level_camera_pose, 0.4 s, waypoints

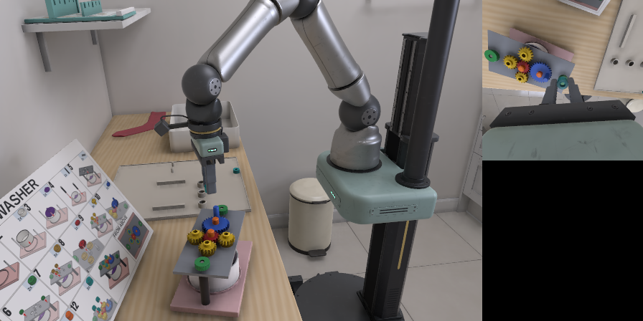R -80 391 714, 1 100 0, -30 0 95, 21. Base. Camera 1372, -1 42 91, 100 3 0
R480598428501600500470500595021 B500500500

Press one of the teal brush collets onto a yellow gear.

R474596407500600500469500595000
